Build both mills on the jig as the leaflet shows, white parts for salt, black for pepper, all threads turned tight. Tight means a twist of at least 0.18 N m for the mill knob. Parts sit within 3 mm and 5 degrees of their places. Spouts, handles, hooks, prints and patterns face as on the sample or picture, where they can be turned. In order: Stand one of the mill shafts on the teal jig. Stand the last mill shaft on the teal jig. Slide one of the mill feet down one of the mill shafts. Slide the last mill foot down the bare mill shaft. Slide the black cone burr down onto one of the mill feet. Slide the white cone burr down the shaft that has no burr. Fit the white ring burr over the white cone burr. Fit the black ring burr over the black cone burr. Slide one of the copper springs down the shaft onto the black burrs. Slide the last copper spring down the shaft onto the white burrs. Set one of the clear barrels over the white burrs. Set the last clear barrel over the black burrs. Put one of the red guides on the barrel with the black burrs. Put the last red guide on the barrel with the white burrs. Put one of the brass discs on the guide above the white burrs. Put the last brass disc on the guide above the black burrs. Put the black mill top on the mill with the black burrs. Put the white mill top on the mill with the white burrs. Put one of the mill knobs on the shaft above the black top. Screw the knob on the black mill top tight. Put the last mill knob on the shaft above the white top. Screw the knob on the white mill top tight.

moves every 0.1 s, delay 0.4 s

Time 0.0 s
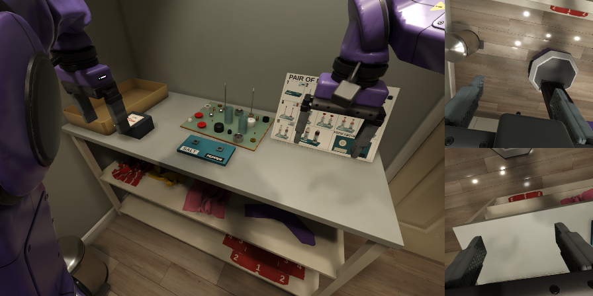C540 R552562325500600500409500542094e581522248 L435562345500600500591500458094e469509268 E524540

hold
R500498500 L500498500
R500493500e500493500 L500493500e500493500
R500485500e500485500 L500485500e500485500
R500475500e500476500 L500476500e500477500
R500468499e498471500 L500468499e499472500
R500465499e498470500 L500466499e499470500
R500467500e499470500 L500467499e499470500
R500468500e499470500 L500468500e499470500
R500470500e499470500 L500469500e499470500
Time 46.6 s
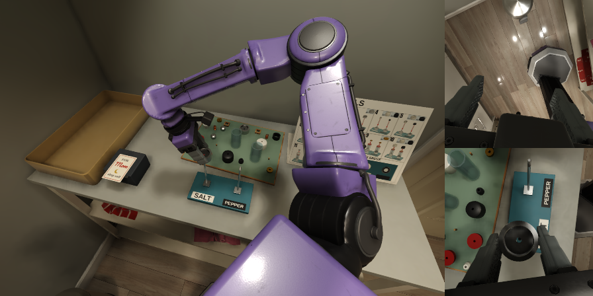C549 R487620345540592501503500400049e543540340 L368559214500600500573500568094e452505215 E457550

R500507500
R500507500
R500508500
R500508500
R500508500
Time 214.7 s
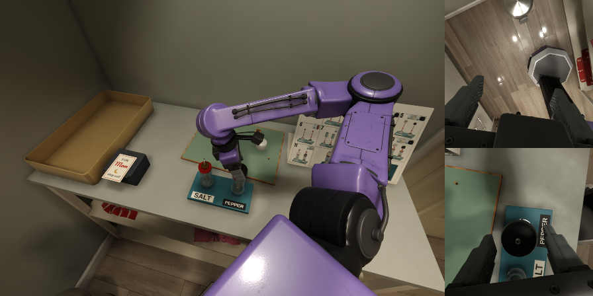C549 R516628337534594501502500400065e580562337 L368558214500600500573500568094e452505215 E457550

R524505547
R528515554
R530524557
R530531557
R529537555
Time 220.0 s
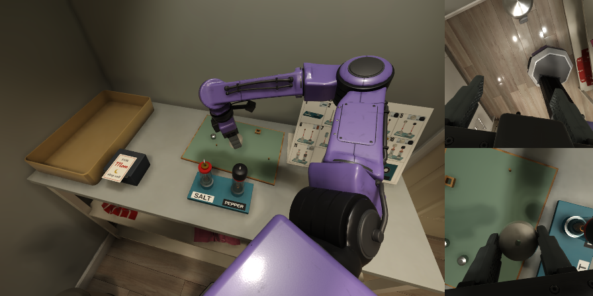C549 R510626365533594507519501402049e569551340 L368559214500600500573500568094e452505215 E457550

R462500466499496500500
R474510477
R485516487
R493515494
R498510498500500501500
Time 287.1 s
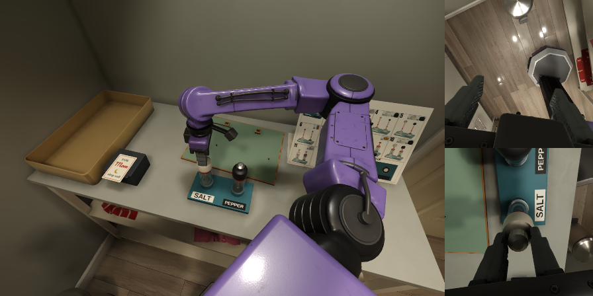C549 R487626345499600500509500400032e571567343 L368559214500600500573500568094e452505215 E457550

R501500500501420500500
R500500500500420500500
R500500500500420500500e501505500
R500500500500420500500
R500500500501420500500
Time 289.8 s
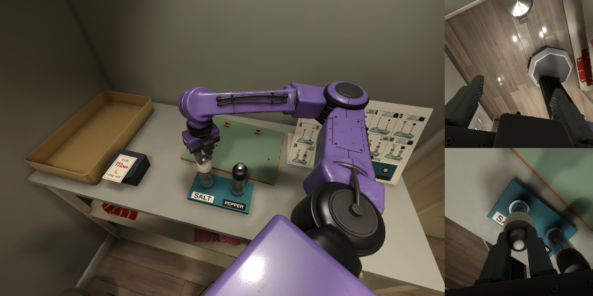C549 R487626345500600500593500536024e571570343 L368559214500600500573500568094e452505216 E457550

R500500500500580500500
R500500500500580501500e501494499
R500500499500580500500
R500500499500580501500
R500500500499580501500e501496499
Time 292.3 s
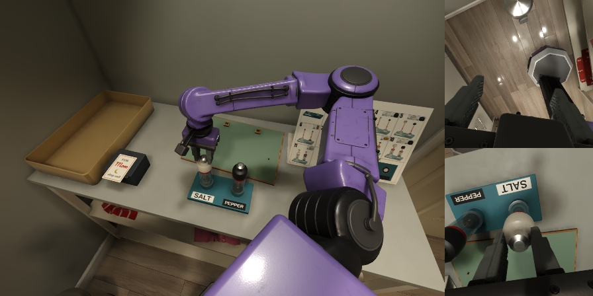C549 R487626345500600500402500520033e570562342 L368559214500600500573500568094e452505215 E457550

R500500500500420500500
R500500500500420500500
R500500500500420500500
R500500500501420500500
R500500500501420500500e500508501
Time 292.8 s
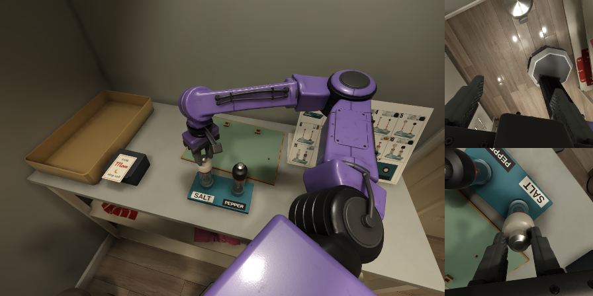C549 R487626345500600500432500427033e570564342 L368559214500600500573500568094e452505215 E457550

R500500500501420500500
R500500500500421500500
R500500500500421500500
R500500500500421500500
R500500500500420500500e501506500
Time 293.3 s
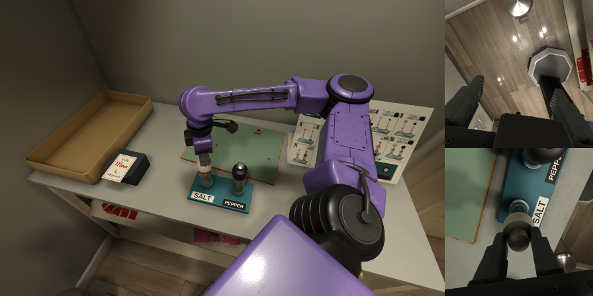C549 R487626345500600500529500404033e570567343 L368559214500600500573500568094e452505215 E457550

R500500500500420500500
R500500500500420500500
R500499500501420500500
R500500499501421500500e501508501
R500500499500437500500
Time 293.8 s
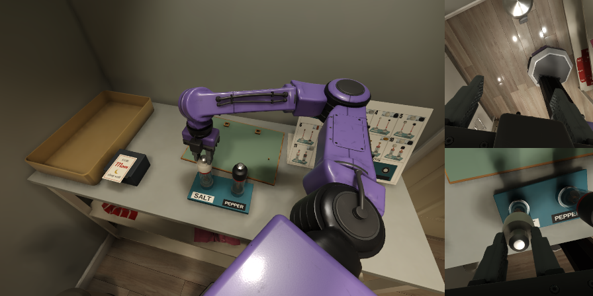C549 R486626345500600500599500487033e571570343 L368559214500600500573500568094e452506215 E457549

R500500499500460500500
hold
hold
R500500500500498500500
hold
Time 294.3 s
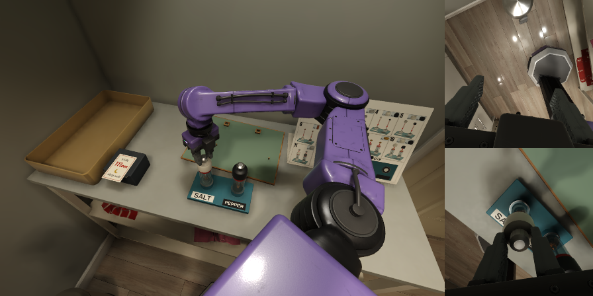C549 R486626345500600500566500575033e570572343 L368559214500600500573500568094e452505215 E457550

hold
R500500500500500500481
hold
hold
hold
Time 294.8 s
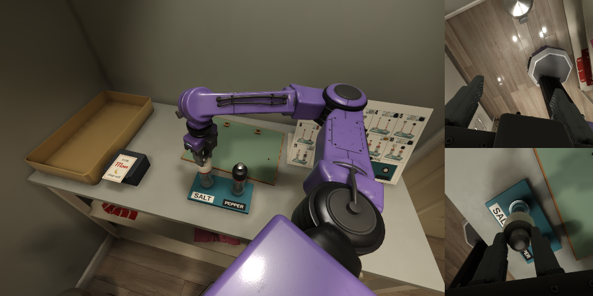C549 R486627345500600500558500582033e571573343 L368559214500600500573500568094e452505216 E457550

hold
R500500500500516500500
R500500500500539500500
R500500500500561500500
R500500500500573500500
R500500500500577500500
R500500500500579500500e499497500
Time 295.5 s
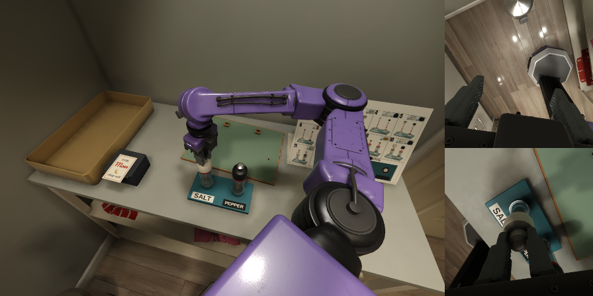C549 R486627345500600500562500578025e571572343 L368559214500600500573500568094e452505216 E457550

R500500500500579500500
R500500500500580500500
R500500500499580500500
R500500500499580500500
R500500500499580500500e499495500
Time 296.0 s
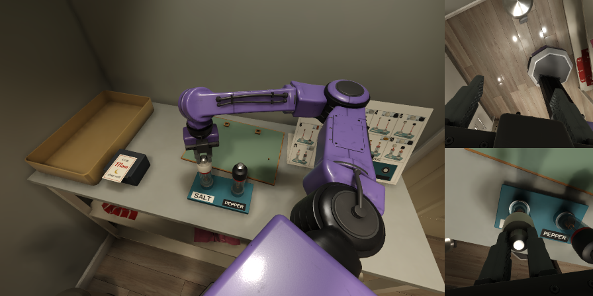C549 R486626345500600500600500496025e570570343 L368559214500600500573500568094e452505216 E457550

R500500499500580500500
R500500499500580500500
R500500499500580500500
R500500500499580500500e501494499
R500500500499580501500
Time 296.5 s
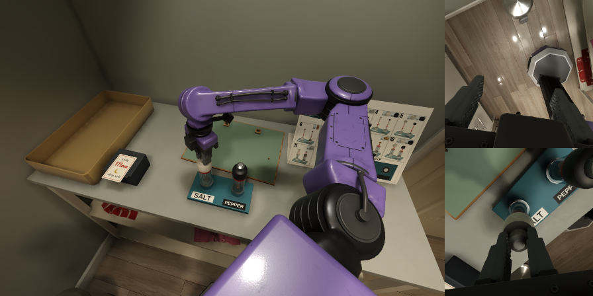C549 R486626345500600500547500411025e570567343 L368559214500600500573500568094e452505215 E457550

R500500500499580501500
R500500499500580501500e500496499
R500500499500579500500
R500500499500579500500
R500500500499580500500
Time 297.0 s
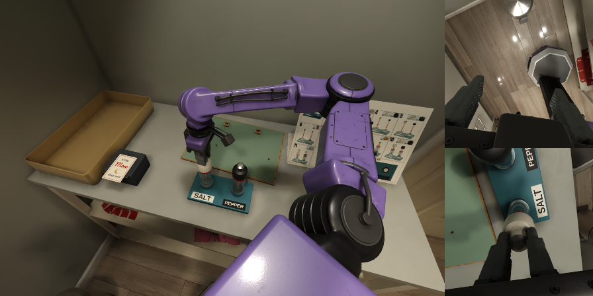C549 R487626345500600500456500410025e570565343 L368559214500600500573500568094e452505215 E457550

R500500500499579501500e500495499
R500500500499564501500
R500500500500541500510
R500500500500520500508
hold
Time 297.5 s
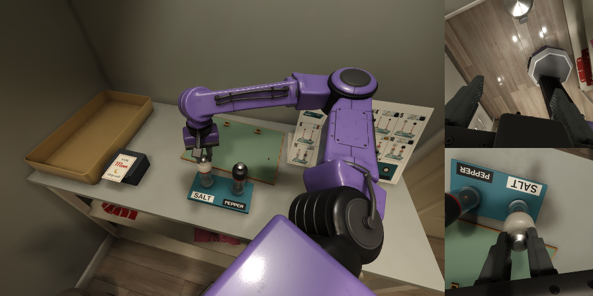C549 R487626345500600500400500503025e570562342 L368558214500600500573500568094e452505215 E457550

hold
R500500500500499500500
R500500500500483500500
R500500500500460500500
R500500500500440500500
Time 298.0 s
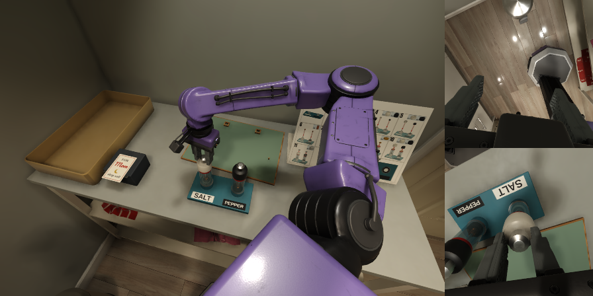C549 R487626345500600500412500548033e570562342 L368559214500600500573500568094e452505215 E457550

R500500500500428500500e501508501
R500500500500423500500
R500500500500421500500
R500500500500420500500
R500500500500420500500e501508501
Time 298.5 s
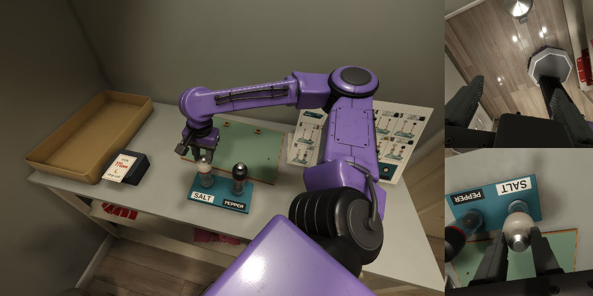C549 R486626345500600500402500520033e570562342 L368559214500600500573500568094e452505215 E457550

R500499500500420500500
R500500500500420500500
R500500500500420500500
R500500500501420500500e502506500
R500500500501420500500
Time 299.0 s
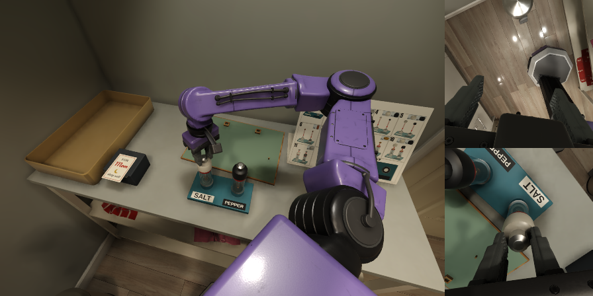C549 R486626345500600500440500420033e570565342 L368559214500600500573500568094e452505215 E457550

R500500499501421500500
R500500499500421500500e500509501
R500500500500421500500
R501500500500420500500
R501500500500420500500
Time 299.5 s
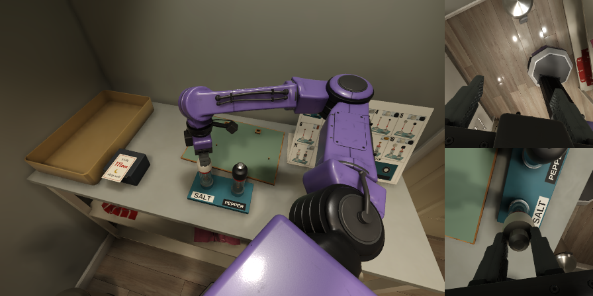C549 R487626345500600500539500408033e570567343 L368558214500600500573500568094e452505215 E457550

R500500500501420500500
R500500500501420500500
R500500500501420500500e501506500
R500500500500421500500
R500500500500437500500
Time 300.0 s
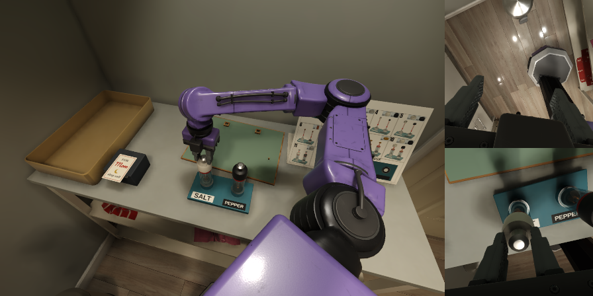C549 R487626345500600500599500487033e571570343 L368559214500600500573500568094e452505215 E457550

R500500500500460500500
hold
R500500500500493500500
hold
hold
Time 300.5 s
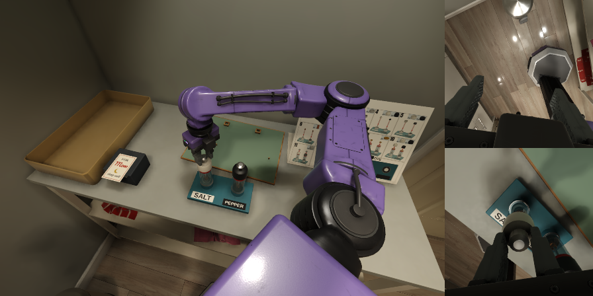C549 R487626345500600500570500571033e571571343 L368558214500600500573500568094e452505215 E457550

hold
R500500500500500500481
hold
hold
hold
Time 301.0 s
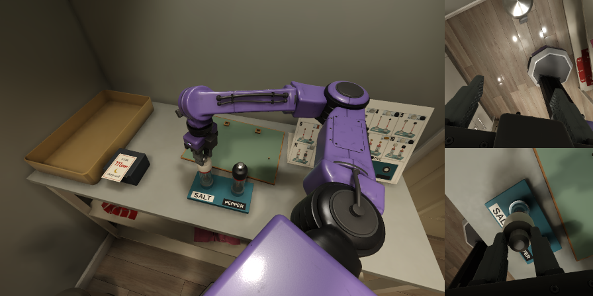C549 R487626345500600500557500582033e571571343 L368558214500600500573500568094e452505215 E457550

R500500500500501500500
R500500500500517500500
R500500500500539500500
R500500499500560500500e501497500
R500500499500572500500
R500500499500577500500
R500500500499579500500e500497500
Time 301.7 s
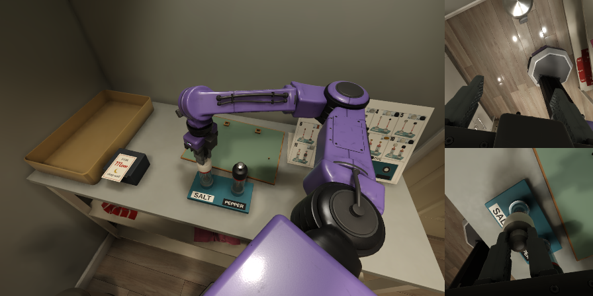C549 R487626345500600500563500578025e571571343 L368558214500600500573500568094e452505215 E457550

R500500500499580500500
R500500500499580500500
R500500500500580500500
R500500500500580500500
R500500500500580500500e499496500
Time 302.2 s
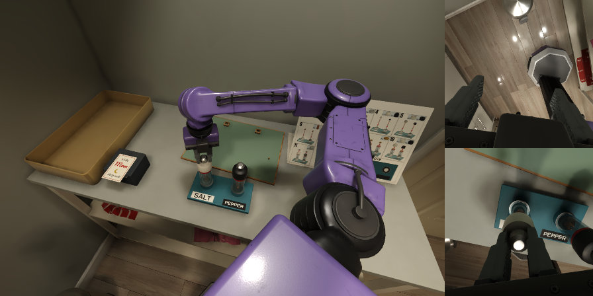C549 R487626345500600501600500506025e571569343 L368558214500600500573500568094e452505215 E457550

R500500500500580500500
R500500500500580500500
R500500500500580500500
R500500500500580500500e499495500
R500500500500580500500
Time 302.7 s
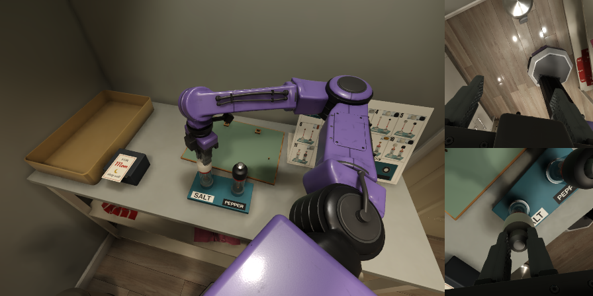C549 R487626345500600500555500417025e570567343 L368558214500600500573500568094e452505215 E457550

R500500500500580501500
R500500500500580501500
R500500500500580501500e499496499
R500500499499579500500
R500500500499579500500
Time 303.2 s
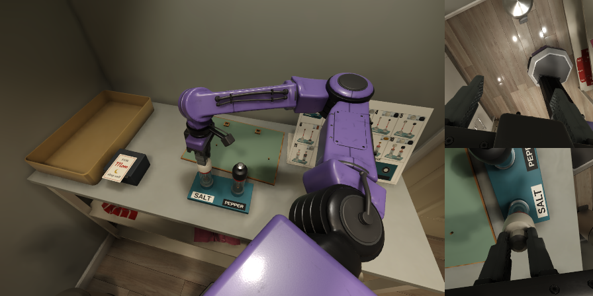C549 R487627345500600500447500415025e570565343 L368559214500600500573500568094e452505215 E457550

R500500500499579501500
R500500500500563501500
R500500500500541500510
R500500500500520500508
hold
